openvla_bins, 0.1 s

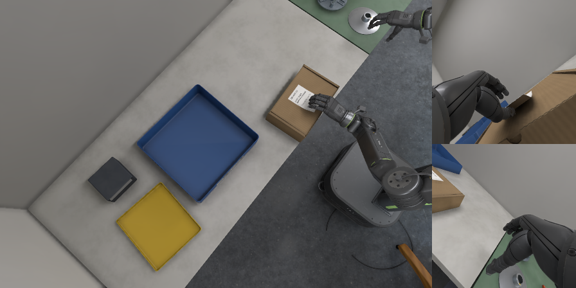R 624 -424 1141, -25 19 95, -85 -52 -12, 75, tips 13 -5 105, 18 83 105, 3 83 105, -11 83 102, -24 83 88. L 370 -160 1123, -65 -26 71, 52 53 67, 26, tips 12 -18 104, 17 -56 105, 2 -58 105, -11 -55 101, -24 -57 92. Base. Camera 1986, 1 -26 -96

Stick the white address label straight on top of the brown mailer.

128 128 128 128 128 128 236 128 128 128 128 128 128 128 128 128 128 128 128 128 128 128 128 128 128 128 128 128 164 128 130 128 128 127 128 128 127 128 128 128 128 128 128 128 128 128 128
